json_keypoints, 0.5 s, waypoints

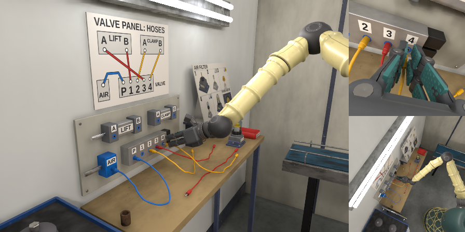R 887 -268 137, 91 -5 -41, -6 -100 -1, 10. Camera 382 558 485, 50 -83 -24, -86 -51 0
{"arm": {"points": [777.5, -262.0, 185.7, 887.8, -252.7, 136.9, 886.1, -282.6, 136.6]}}

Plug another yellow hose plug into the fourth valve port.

{"arm": {"points": [783.2, -259.1, 183.6, 892.8, -261.9, 133.6, 890.4, -281.8, 133.5]}}
